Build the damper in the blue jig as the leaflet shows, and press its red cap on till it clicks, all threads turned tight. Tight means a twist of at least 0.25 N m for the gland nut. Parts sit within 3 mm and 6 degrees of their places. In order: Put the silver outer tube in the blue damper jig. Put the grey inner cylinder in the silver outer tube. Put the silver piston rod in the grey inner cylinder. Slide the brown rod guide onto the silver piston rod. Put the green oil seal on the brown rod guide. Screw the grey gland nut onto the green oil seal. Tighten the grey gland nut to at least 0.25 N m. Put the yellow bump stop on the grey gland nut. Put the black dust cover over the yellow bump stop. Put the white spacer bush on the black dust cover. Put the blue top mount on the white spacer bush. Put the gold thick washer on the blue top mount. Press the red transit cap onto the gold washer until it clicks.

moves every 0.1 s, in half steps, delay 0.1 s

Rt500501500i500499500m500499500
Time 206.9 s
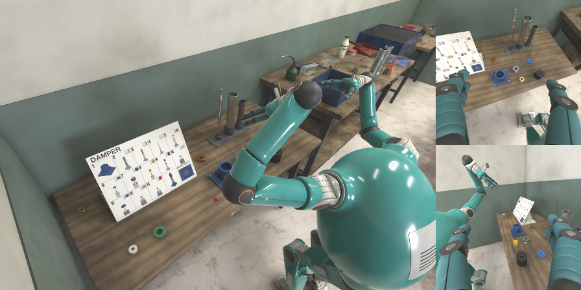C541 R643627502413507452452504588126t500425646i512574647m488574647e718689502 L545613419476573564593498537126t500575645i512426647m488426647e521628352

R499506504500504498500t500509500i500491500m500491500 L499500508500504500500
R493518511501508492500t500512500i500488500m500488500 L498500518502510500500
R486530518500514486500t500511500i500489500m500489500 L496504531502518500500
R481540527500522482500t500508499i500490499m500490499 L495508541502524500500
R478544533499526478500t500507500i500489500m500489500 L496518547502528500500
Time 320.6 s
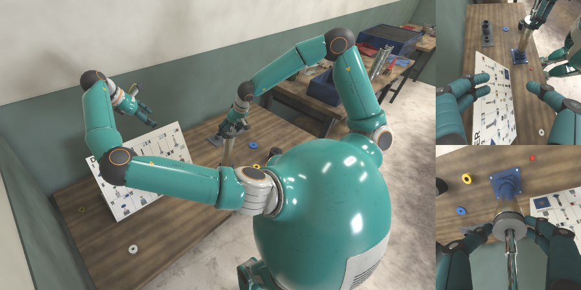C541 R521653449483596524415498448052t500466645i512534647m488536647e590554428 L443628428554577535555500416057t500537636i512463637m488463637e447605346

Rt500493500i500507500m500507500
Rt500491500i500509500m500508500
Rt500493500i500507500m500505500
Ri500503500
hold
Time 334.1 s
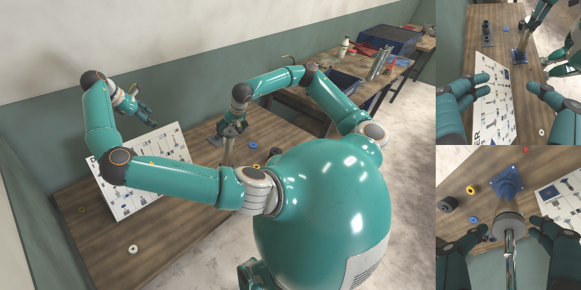C541 R520654450491595528403499475070t500456645i512543647m488543647e592596468 L443628428554577535555500416057t500537636i512463637m488463637e447605346

Rt500512500i500488500m500488500
Rt500512500i500488500m500488500
Rt500504500i500497500m500497500
Rt500510497i500493498m500491498
Rt500520494i500486496m500484496
Rt500524492i500483495m500481495
Rt500525492i500481495m500478495
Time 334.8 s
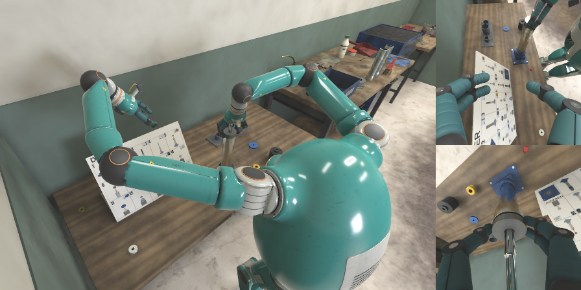C541 R520654450491596528403499475048t500467645i512532646m488534646e592596468 L443628428554577535555500416057t500537636i512463637m488463637e447605346

R500500500500514500500
R500500500500534500500
R498500500502556498500
R496500501502574498500e464488472
R496500501500590500500
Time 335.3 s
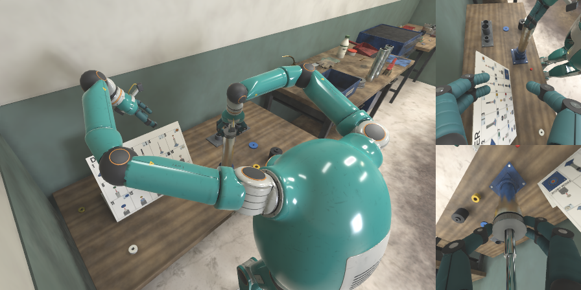C541 R520654449503595530401499514048t500468645i512532646m488534646e586594464 L443628428554577535555500416057t500537636i512463637m488463637e447605346

R496500502500602498500
R496500502502608498500
R498500502502610498500
R499500504500608498500
R499500504500610498500
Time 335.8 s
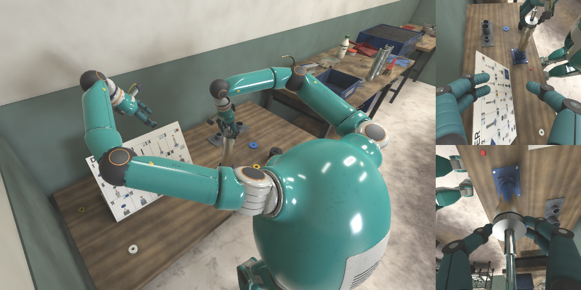C541 R519654450525596516451498587048t500468645i512532646m488534646e579596458 L443628428554577535555500416057t500537636i512463637m488463637e447605346

R501498504500610498500
R501500504500610498500
R502498504500610498500e516500514
R502498502500610498500
R504498501500608500500
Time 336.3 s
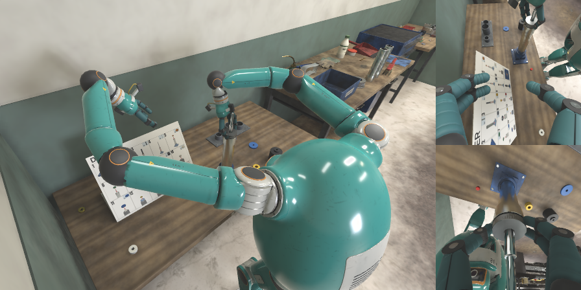C541 R519654450527595487550498586048t500468645i512531646m488534646e578598459 L443628428554577535555500416057t500537636i512463637m488463637e447605346

R504498501500608500500
R504498501498610500500
R506498501498610498500
R506498499500610498500e564468524
R506498497500610498500t500524493i500483497m500479495
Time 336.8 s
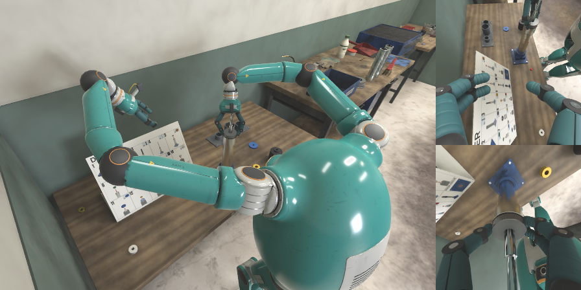C541 R520654451501596471600499500048t500468645i512531646m488534647e592596468 L443628428554577535555500416057t500537636i512463637m488463637e447605346

R506500497500610498500
R506500497500610498500e548446494
R505500495500610498500
R503500496498610498500
R503500496498608498500
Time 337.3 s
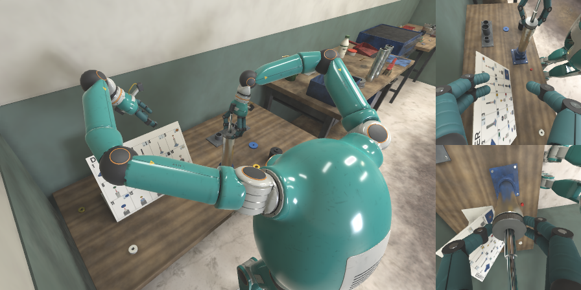C541 R520654451475596485551499414048t500468645i512531646m488534647e606581468 L443628428554577535555500416057t500537636i512463637m488463637e448604346

R501500494499606496500e483416434
R499500492499606496500
R499500492500606498500
R499500496500598498500
R498500498502584498500
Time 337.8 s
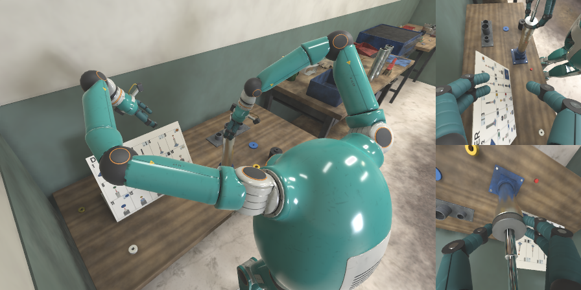C541 R521654450474596514447498415048t500468645i512531646m488534647e599558444 L443628428554577535555500416057t500537636i512463637m488463637e448604346

R498500498502564500500
R498500500500546500500
R498500502500528500500t500523494m500480495
R500500502
hold
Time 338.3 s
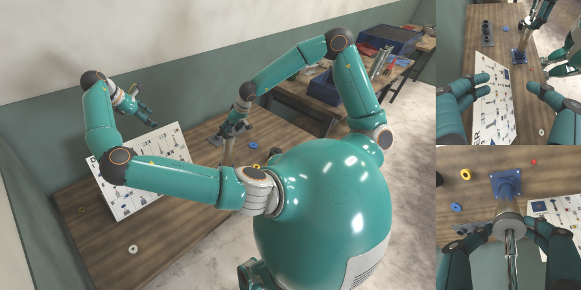C541 R520654450481595523420498440048t500468645i512531646m488534647e592555434 L443628428554577535555500416057t500537636i512463637m488463637e448604346

hold
Rt500516496i500488498m500486497
Rt500505499i500497499m500496499
Rt500499500i500501500m500501500
Rt500498500i500502500m500502500
Rt500496500i500503500m500503500
Rt500495500i500504500m500504500
Rt500491500i500510500m500509500
Rm500506500
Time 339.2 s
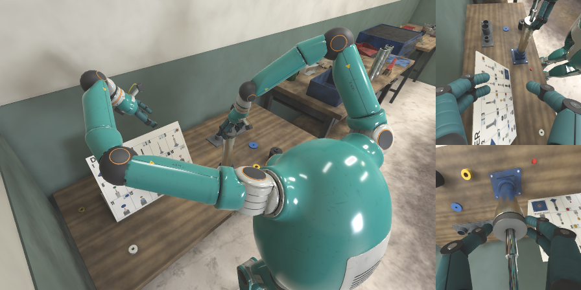C541 R521654450481595523420498440056t500464645i512536646m488538647e592555434 L443628428554577535555500416057t500537636i512463637m488463637e448604346

Ri500506500m500503500
Ri500501500
R500500500500496500500
R500500500500480500500
R500500500500460500500
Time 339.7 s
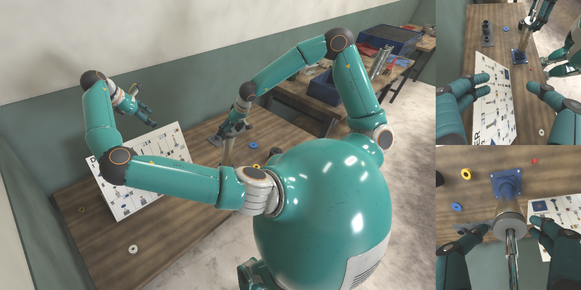C541 R521654450481595523421498439070t500457645i512543646m488543647e592555434 L443628428554577535555500416057t500537636i512463637m488463637e448604346

R502500502500440500500
R502500504498424500500
R501500504498410502500
R499500504498400502500
R497500504500396502500
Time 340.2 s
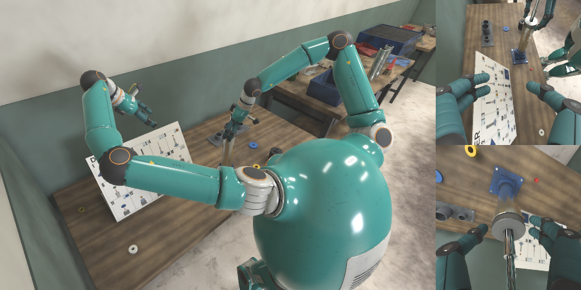C541 R521654450472596508470498405070t500456645i512543646m488543647e602562451 L443628428554577535555500416057t500537636i512463637m488463637e448604346

R497500504500396502500
R497500504498394502500
R497500504498394502500
R496502501500394502500
R494500501500394502500e457550508
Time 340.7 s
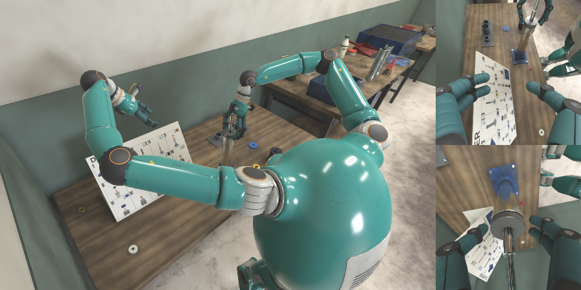C541 R520654451478595480563498422070t500456645i512543646m488543647e606584469 L443628428554577535555500416057t500537636i512463637m488463637e448604346

R494500499500394502500
R494502499500394502500
R494498499500394502500
R496502499500394502500
R496502497500394502500e441514467
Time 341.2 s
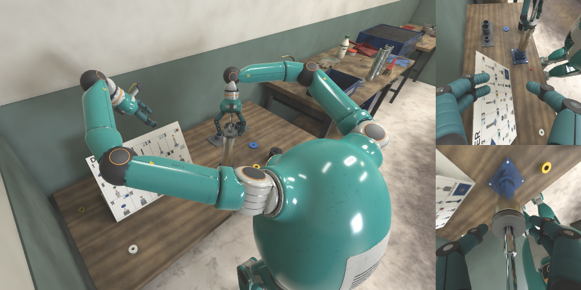C541 R520654451505595471599498511070t500456645i512543646m488543647e592596468 L443628428554577535555500416057t500537636i512463637m488463637e447604346

R496502497500394502500
R498500496500394502500
R499498496500394502500
R499500496500396502500
R499502494500396500500
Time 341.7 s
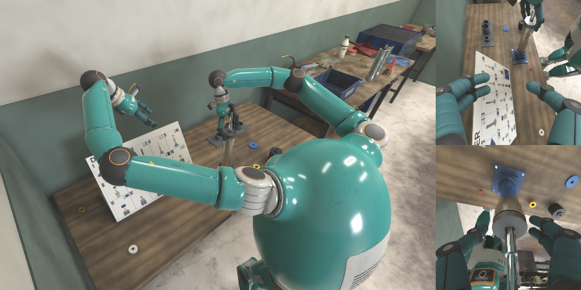C541 R520654450527596488544499590070t500456645i512543646m488543647e579599459 L443628428554577535555500416057t500537636i512463637m488463637e447605346

R501500494498396500500e495486489
R503500496498402502500
R504500498500416502500
R502502498500432500500
R500500500500450500500
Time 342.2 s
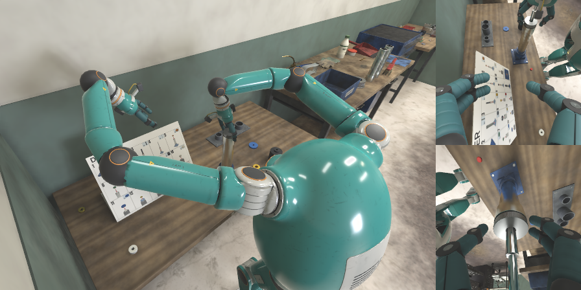C541 R520654449526596515454498589070t500456645i512543646m488543647e578596458 L443628428554577535555500416057t500537636i512463637m488463637e447605346

R500500500498466500500
R502500500498484500500
R502500500500496500500
hold
hold
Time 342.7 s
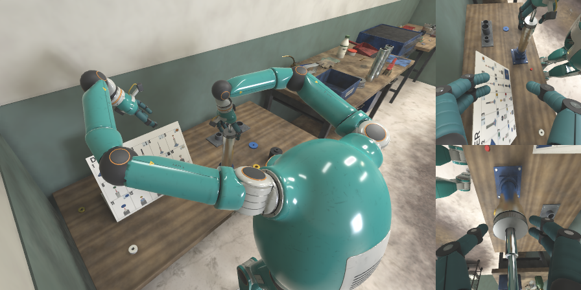C541 R520654449521595521432499573070t500456645i512543646m488543647e579596459 L443628428554577535555500416057t500537636i512463637m488463637e447605346

Rt500505501i500495500m500495500
Rt500512501i500488500m500488500
Rt500512500i500488500m500488500
Rt500510500i500489500m500489500
Rt500503499i500497499m500498499
Rt500503499i500497499m500498499
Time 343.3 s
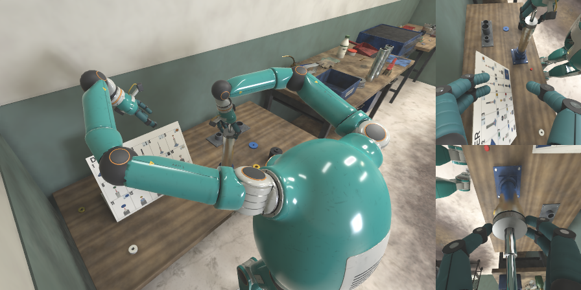C541 R520654450521595521432498573052t500466646i512535647m488535647e579596459 L443628428554577535555500416057t500537636i512463637m488463637e447605346

R500500498500502500500t500504498
R500500500500516500500t500510498i500490499m500491499
R500500500500530500500m500490499
R498500502500540500500t500510498i500490499m500489498
R498500502500546498500t500511498i500490499m500489498
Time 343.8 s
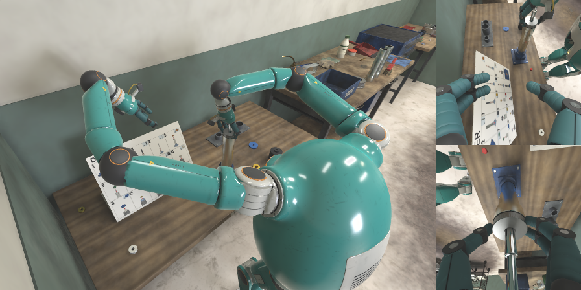C541 R520654449523596518444498583050t500467645i512534646m488535647e578596458 L443628428554577535555500416057t500537636i512463637m488463637e447605346

R500500502500554498500t500512498m500488498
R500500502500560500500t500513497i500489498
R500500502500568500500t500514497m500487498
R500500502500576498500
R501500504500584498500t500516496i500488498m500486497
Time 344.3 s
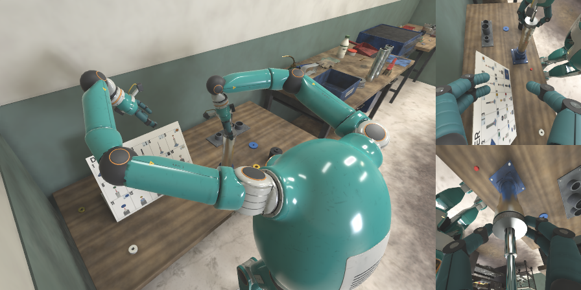C541 R519654450529596504490499599050t500467645i512534646m488534647e577598458 L443628428554577535555500416057t500537636i512463637m488463637e447605346

R501500504500590498500e511500511
R502500504500596498500t500517496i500486498m500485497
R504500501500602498500t500518495m500484497
R504500501500604498500
R504500501500604498500t500520494i500485497m500483496
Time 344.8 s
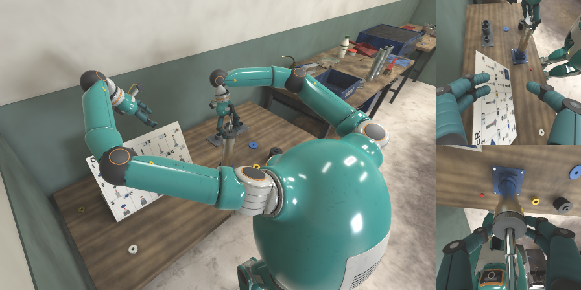C541 R519654450522596480570499571049t500467645i512533646m488534647e582599462 L443628428554577535555500416057t500537636i512463637m488463637e447604346

R506500501500606498500
R506500499500606498500t500522494i500483497m500482496e562472526
R506500499500600498500t500522493m500481495
R506500497500594498500t500523493i500482496m500480495
R506500497500586498500
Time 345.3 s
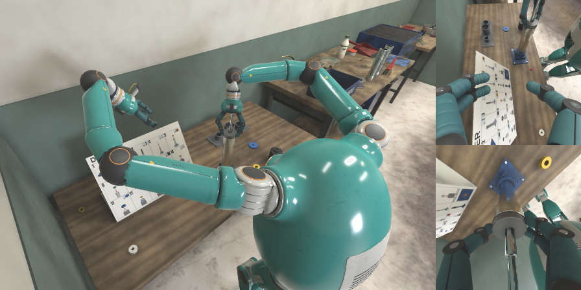C541 R520654451493596471596499473049t500468645i512533646m488534647e600591470 L443628428554577535555500416057t500537636i512463637m488463637e448604346

R506500497500580498500
R503500496500572498500
R503500496498564498500e519460488
R503500496498556498500
R503500496500550498500
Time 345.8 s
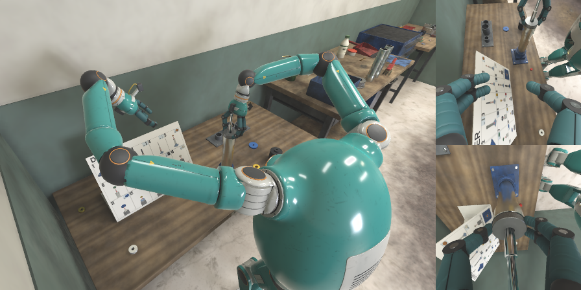C541 R520654451477595481561499421048t500467645i512532646m488534647e606583469 L443628428554577535555500416057t500537636i512463637m488463637e447605346

R501498496500544498500
R501498496500538498500
R499498496500530500500i500485497
R498498496500522500500
hold
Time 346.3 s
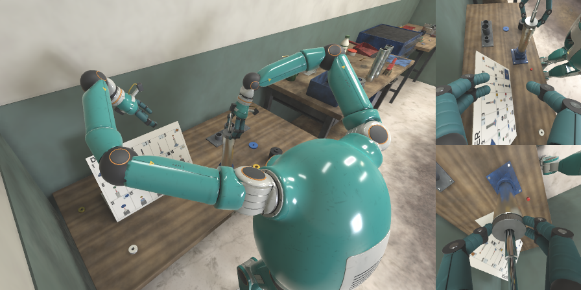C541 R521654451472595490528499404048t500467645i512531646m488534647e608576465 L443628428554577535555500416057t500537636i512463637m488463637e447605346

Ri500487497
hold
Ri500487498
R498498496500506500500t500523494
R499498496500514500500
R499500496500524500500
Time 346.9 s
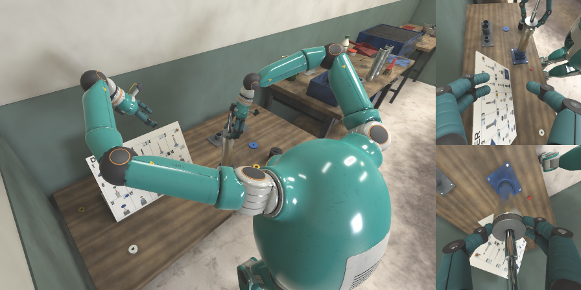C541 R521654451472596492522498402048t500467645i512530646m488534647e607574464 L443628428554577535555500416057t500537636i512463637m488463637e447605346

R498500496500528500500
R498500496500526500500t500523493i500489498m500481495
R498500498500522500500
R498498498500518500500
hold
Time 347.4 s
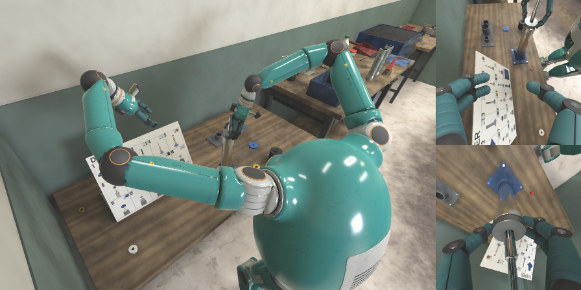C541 R521654450471596497503498400048t500467645i512530646m488534647e607570461 L443628428554577535555500416057t500537636i512463637m488463637e447605346

hold
hold
R496498499502514502500
R496500499502528500500
R496500499502536500500
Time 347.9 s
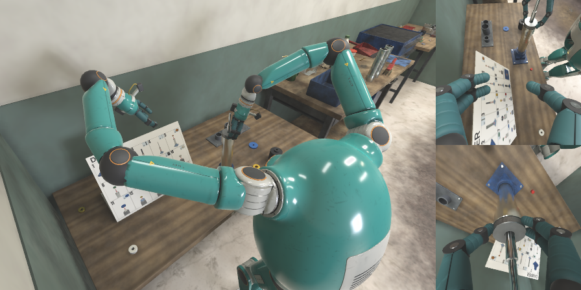C541 R521654450470596500494498400046t500468645i512528646m488535647e606568459 L443628428554577535555500416057t500537636i512463637m488463637e447605346

R494500499500542500500t500519495i500493499m500479495
R492500501500540500500t500518495i500496499
R490500501502536500500t500517496i500498500
R490498503502528502500t500513497i500501500m500484497
R490498503502522502500t500511497m500485497
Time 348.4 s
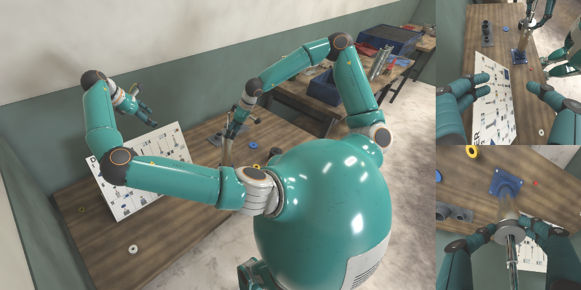C541 R522654449473596510459498409041t500472644i512525645m488535646e601561449 L444628428554577535555500416057t500537636i512463637m488463637e447605346

R491500505t500510497i500501500m500486497
Rt500509498m500484497
Rm500482497
Ri500499500
R493498505502502500500t500508498m500486498
Rt500503499m500495499
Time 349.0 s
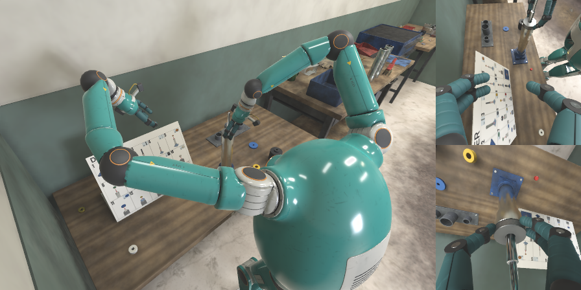C541 R522654449474596512452498412043t500471645i512527645m488535646e600560448 L444628428554577535555500416057t500537636i512463637m488463637e447605346

R493500505t500499500i500501500m500501500
R493500505500500502500t500498500i500502500m500502500
Rt500497500i500504500m500503500
Rt500497500i500504500m500504500
Rt500486500i500516501m500512500
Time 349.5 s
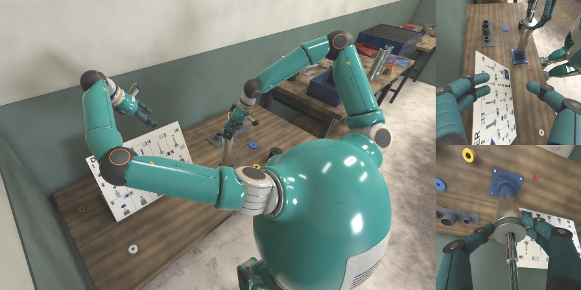C541 R521654450473596513451498413050t500467645i512530645m488538646e600560447 L443628428554577535555500416057t500537636i512463637m488463637e447605346

Rt500484500i500518501m500510500
Rt500485500i500517500m500505500
Rt500495500i500506500m500499500
R500496500t500501500i500499500
R500478500
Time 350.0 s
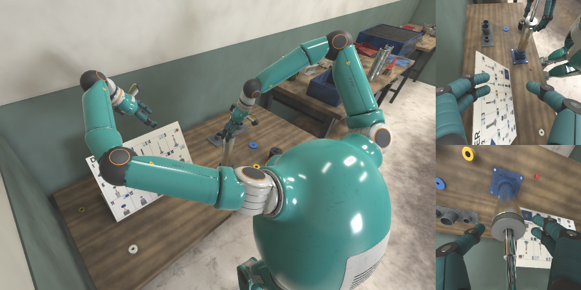C541 R521654450473595513451498413080t500450645i512548646m488547646e600560447 L443628428554577535555500416057t500537636i512463637m488463637e447605346

R500456500
R500434502
R500416502t500501500
R498402502
R502400502502498498500
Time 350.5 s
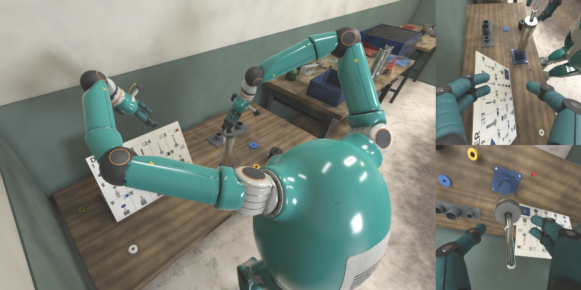C541 R521640450473595513452498413075t500453645i512546647m488546647e606557446 L443628428554577535555500416057t500537636i512463637m488463637e447605346

R525418509505486495500
R555444519507472491500
R580474528510460485500e567510534
R595494534514454482500e574518539
R597508536514450480500e577518533
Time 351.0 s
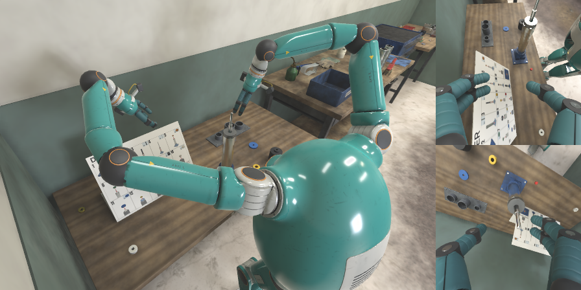C541 R532621453477596514469506405075t500454645i512546647m488546647e619555449 L443628428554577535555500416057t500537636i512463637m488463637e447605346

R595518532516448480500e572516523
R582542526515446478500e555520521
R567564520517444478500e533522520
R548576514517444478500
R531580508515442478500
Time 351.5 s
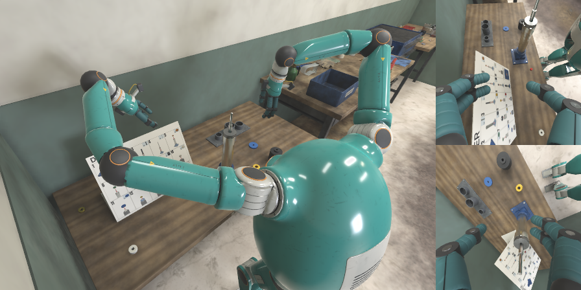C541 R557632462489597521527523407075t500454645i512546647m488546647e636561457 L443628428554577535555500416057t500537636i512463637m488463637e447605346

R521592503515444478500
R512600500516446480500e460522521
R506606499516448482500e448524521
R502606498514450482500e440528522
R502608498514452482500
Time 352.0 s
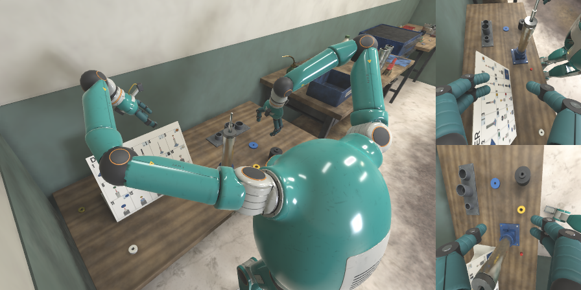C541 R561659464495595532574525437075t500454645i512545647m488546647e625569463 L443628428554577535555500416057t500537636i512463637m488463637e447605346

R502608498514452482500
R503606496514452482500
R504606498514450482500e425558516
R502606498514450482500e425562512
R502604498514450482500e427574509
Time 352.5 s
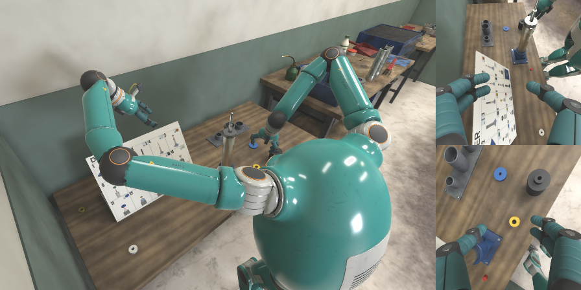C541 R561686464495591542596516476075t500454645i512545647m488546647e608580468 L443628428554577535555500416057t500537636i512463637m488463637e447605346

R502596498512456484500e438574506
R502586498510462487500e448570503
R500562500509470491500e464552499
R502546500505480493500e476542501
R500522500504490498500e490520501
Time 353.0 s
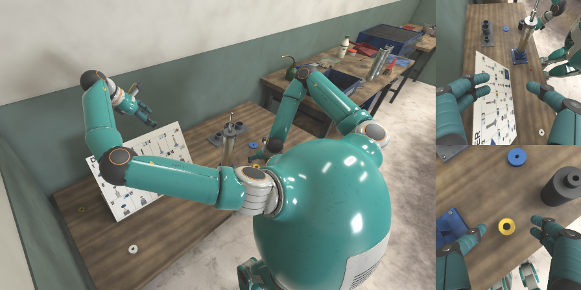C541 R561711464491587549599502516075t500454645i512545647m488546647e592599469 L443628428554577535555500416057t500537636i512463637m488463637e447605346

Re498506500
hold
hold
hold
hold
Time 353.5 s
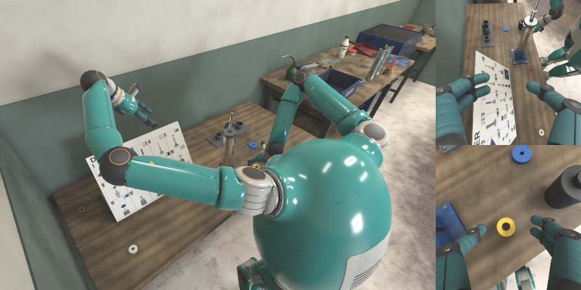C541 R561714464490586550598500520075t500454645i512545647m488546647e591602469 L443628428554577535555500416057t500537636i512463637m488463637e447605346

R496510502t500505500i500495500m500495500
R494520503
R494522503t500505500i500495500m500495500
R496522502t500505500i500495500m500495500
R498522500t500503500i500498500m500498500
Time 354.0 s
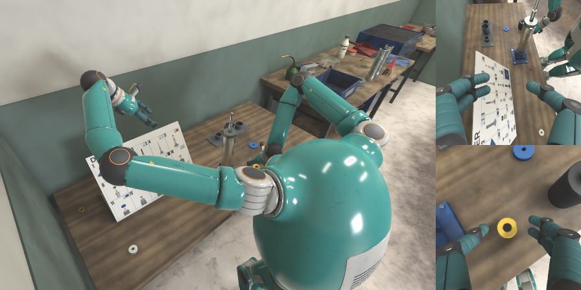C541 R560717464490586550598500520066t500458645i512541647m488541647e590605469 L443628428554577535555500416057t500537636i512463637m488463637e447605346

R500522500t500510499i500492499m500492499e505528507
R500522500t500502500i500498500m500498500e509532511
R500520500t500508499i500493499m500493499e509530511
R500512500t500497501i500501501m500501501
hold
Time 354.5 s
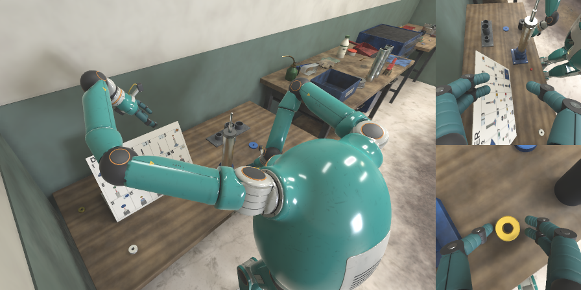C541 R560723464490586550598500520053t500465645i512535646m488536646e591613471 L443628428554577535555500416057t500537636i512463637m488463637e447605346

hold
hold
Rt500505500i500495500m500495500
Rt500512500i500487500m500487500
Rt500512500
Rt500509500i500492500m500492500
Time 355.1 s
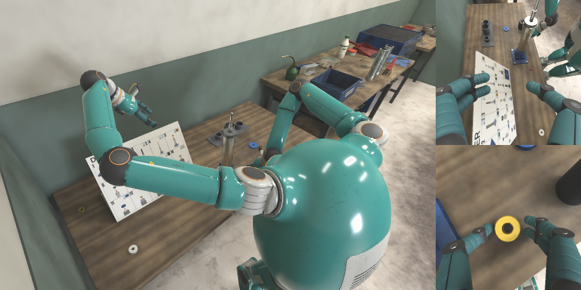C541 R560723464490586550598500520048t500467646i512532647m488532647e591613472 L443628428554577535555500416057t500537636i512463637m488463637e447605346

Rt500507498i500495498m500494498
Rt500514496i500490497m500489497
R500498500t500521492i500484495m500483494
R500482500
R498462500t500520492i500484495m500482494
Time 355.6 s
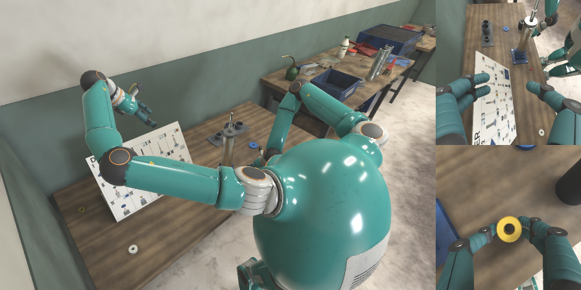C541 R560723464490586550598500520032t500475645i512523646m488525647e591613472 L443628428554577535555500416057t500537636i512463637m488463637e447605346

R497444504500496500500t500514495i500489497m500487496
R493428507500492500500t500513496m500487497e522428495
R487414512500486500500i500490498e529412490
R482406514498480500500t500514496e538404485
R480402517498478500500e548406482
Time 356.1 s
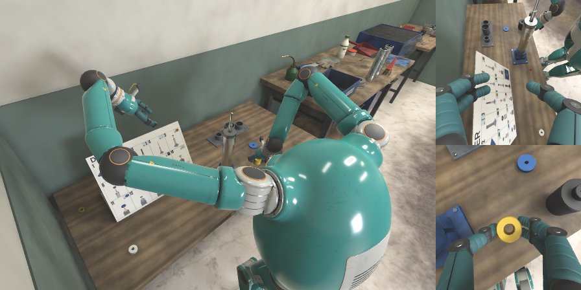C541 R558704466485586549596500528032t500475645i512523646m488525647e599592470 L443628428554577535555500416057t500537636i512463637m488463637e447605346

R480400519500478500500e553404475
R480400519500478500500e554412469
R478402519500478500500
R478402519500478502500t500513496i500491497m500488497e571446485
R478400519500478502500e577458484
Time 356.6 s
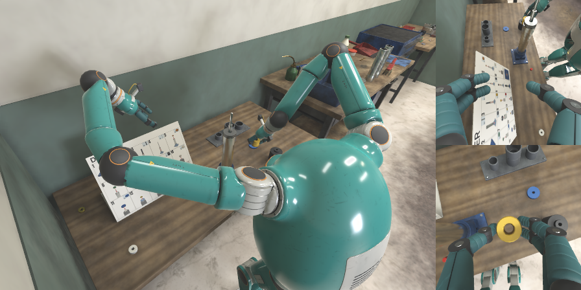C541 R553679470477586545589500546032t500475645i512523647m488525647e611572464 L443628428554577535555500416057t500537636i512463637m488463637e447605346

R480402519500478500500e571468485
R478398519500478500500t500512496e569476487
R478402519500478500500
R478402519500478500500
R476400517500476500500
